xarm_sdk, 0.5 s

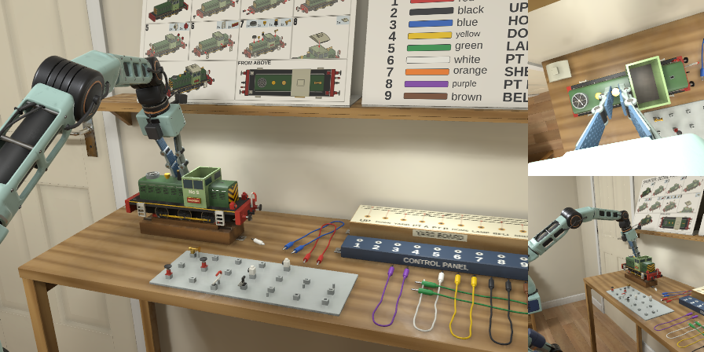R 762 65 979, 36 0 -93, 0 -100 0, 14. Base. Camera -379 -660 1376, 88 37 -31, 38 -93 -5
arm.set_servo_cartesian([761.7, 65.2, 978.9, 179.8, -20.9, -0.1])
arm.set_gripper_position(88)
base.move(0.0, 0.0, 0.0)

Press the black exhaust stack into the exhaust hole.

arm.set_servo_cartesian([761.3, 64.1, 975.8, 179.6, -19.6, 0.0])
arm.set_gripper_position(3)
base.move(0.2, 0.0, 0.0)
